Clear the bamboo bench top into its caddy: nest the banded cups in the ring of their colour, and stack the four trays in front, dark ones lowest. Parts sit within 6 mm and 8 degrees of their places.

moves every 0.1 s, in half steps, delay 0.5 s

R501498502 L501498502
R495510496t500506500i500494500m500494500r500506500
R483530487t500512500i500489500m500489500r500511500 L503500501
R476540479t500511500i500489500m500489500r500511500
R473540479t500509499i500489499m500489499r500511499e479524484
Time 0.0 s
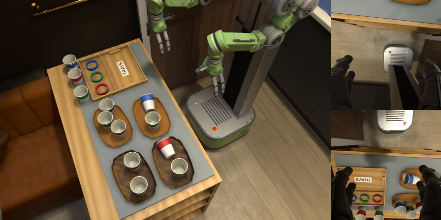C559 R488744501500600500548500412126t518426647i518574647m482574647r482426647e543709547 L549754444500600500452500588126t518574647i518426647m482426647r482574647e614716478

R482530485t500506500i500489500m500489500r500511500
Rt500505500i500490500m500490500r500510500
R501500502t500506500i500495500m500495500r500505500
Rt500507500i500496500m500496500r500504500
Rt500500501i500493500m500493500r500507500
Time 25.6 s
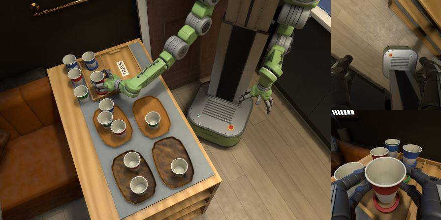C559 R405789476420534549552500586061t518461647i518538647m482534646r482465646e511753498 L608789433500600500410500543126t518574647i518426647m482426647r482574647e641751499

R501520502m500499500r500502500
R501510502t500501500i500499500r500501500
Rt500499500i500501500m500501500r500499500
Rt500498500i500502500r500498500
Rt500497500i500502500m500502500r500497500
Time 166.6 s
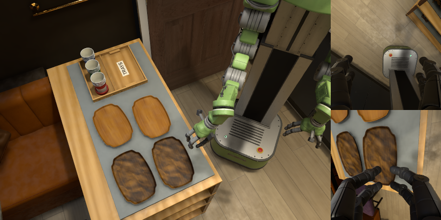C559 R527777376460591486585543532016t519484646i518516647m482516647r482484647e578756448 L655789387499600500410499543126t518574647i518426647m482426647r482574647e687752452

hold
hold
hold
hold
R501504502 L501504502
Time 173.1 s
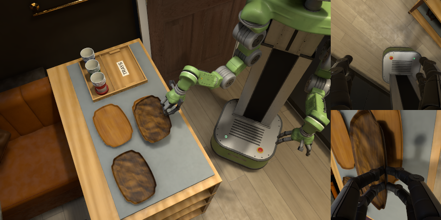C559 R496792430457589482583546532000t518494646i518506644m482506644r482494646e573784474 L654813387500600500410500543126t518574647i518426647m482426647r482574647e687777452

R457500595500500504500
R458500597500498504500
R458498597
R458498597500500504500
R457498595499500505500
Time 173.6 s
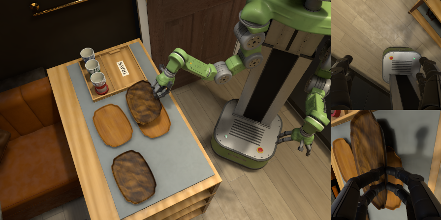C559 R483793456456588481581547533000t518494646i518506644m482506644r482494646e570784482 L654813387500600500410500543126t518574647i518426647m482426647r482574647e687777452

R458498594
R458498597500498504500
R458498597
R457498595500500504500
R459498592
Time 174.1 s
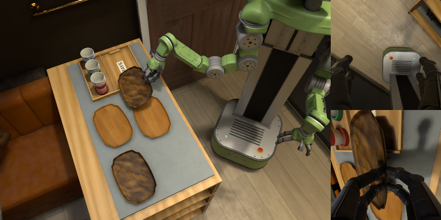C559 R470793482455587480580549534000t518494646i518506644m482506644r482494646e562783490 L654813387500600500410500543126t518574647i518426647m482426647r482574647e687777452

R462498590500500504500
R469496574
R478496550499500503500
R489496525499500503500
hold
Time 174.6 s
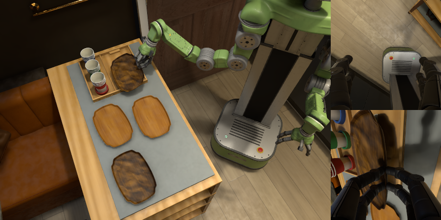C559 R458794509454586479578551535000t518494646i518506644m482506644r482494646e551778501 L654813387500600500410500543126t518574647i518426647m482426647r482574647e687777452

Rt500527482i500467479m500467479r500538472
hold
R502496499499500503500
hold
R502508499502500499500
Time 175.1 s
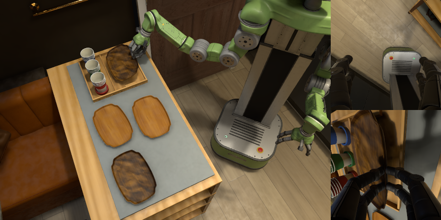C559 R450794526453585478578552535000t518494646i518506644m482506644r482494646e544772510 L654813387500600500410500543126t518574647i518426647m482426647r482574647e687777452

R502526499506500490500
R503536498506498487500
R501530497506498490500
R502526499505500492500
R502522499
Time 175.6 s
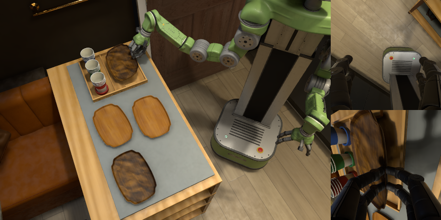C559 R450794525452585478577553535000t518494646i518506644m482506645r482494646e544772510 L654813387500600500410500543126t518574647i518426647m482426647r482574647e687777452

R503518498t500514492i500482491m500482491r500521488
R503508498500500500500t500499500i500499500m500499500r500500501
Ri500500499m500500499r500499500
Rt500498500i500501499m500501499r500498500
R501498502500500500500t500498500i500501499m500501499r500499499
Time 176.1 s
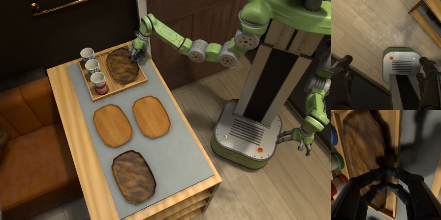C559 R450802525460590482582544538000t518494645i518506645m482506645r482494646e542772509 L654813387500600500410500543126t518574647i518426647m482426647r482574647e687777452

Rt500498500i500501500m500502500r500498500
R503496501t500495500i500505500m500505500r500493499
Rt500495501i500505501m500505501r500494500
hold
hold
